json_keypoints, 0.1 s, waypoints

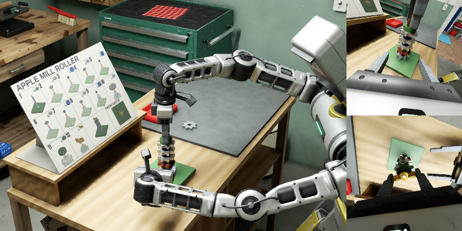R 576 -92 173, 0 0 -100, -1 100 0, 57. L 591 4 104, -12 -94 -31, -99 13 0, 80. Base. Camera 488 1280 1008, 4 -87 -49, -100 -4 -1
{"right": {"points": [576.2, -91.7, 292.9, 576.7, -130.1, 172.9, 576.1, -52.9, 173.0]}, "left": {"points": [605.4, 117.6, 141.5, 541.0, 11.0, 104.2, 640.1, -2.1, 104.6]}, "base": [0.0, 0.0, 0.000]}

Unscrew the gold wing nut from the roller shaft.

{"right": {"points": [576.2, -91.9, 293.8, 576.8, -123.7, 173.7, 576.1, -59.7, 173.8]}, "left": {"points": [605.7, 118.0, 142.2, 541.1, 11.9, 104.0, 640.2, -1.6, 105.0]}, "base": [0.1, 0.0, 0.001]}
